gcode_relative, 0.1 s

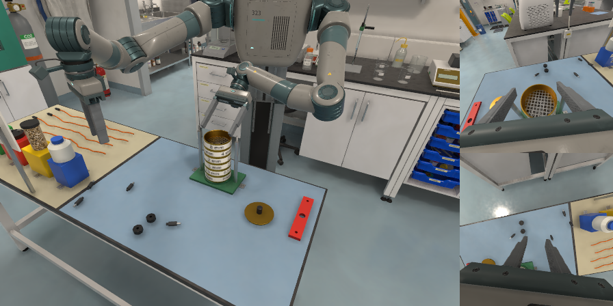R 729 -431 330, 0 0 -100, -62 -78 0, 48. L 473 -151 237, 77 -30 -56, -36 -93 0, 108. Base. Camera 1293 21 712, -81 -12 -57, -16 99 2

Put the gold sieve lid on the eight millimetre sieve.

T1 G91 G1 X-0.1 Y-0.3 Z-0.1
T2 G91 G1 X5.7 Y5.3 Z8.3 A0.0 B0.1 C-0.3 S78.3
